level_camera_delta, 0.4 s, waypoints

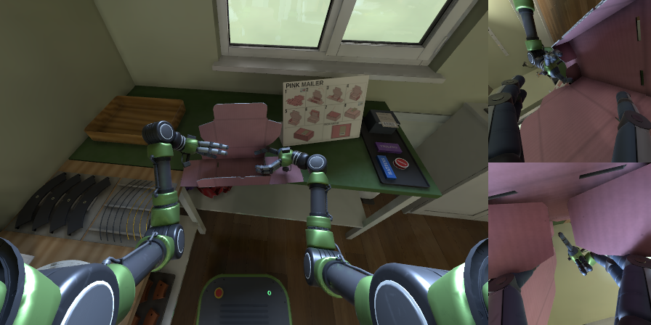R 61 608 485, -98 18 -3, 1 -8 -100, 76, tips 0 -48 146, 12 46 147, -12 46 147. L -102 557 480, 91 42 5, -39 80 45, 126, tips 0 81 143, 12 -74 147, -12 -74 147. Base. Head 0 52. Camera 687, 0 79 61, 100 0 0

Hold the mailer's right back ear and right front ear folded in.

R500511499499500502502t500498500i500500500m500500500 L430495555508510488500t500495503 B500500500 E501501
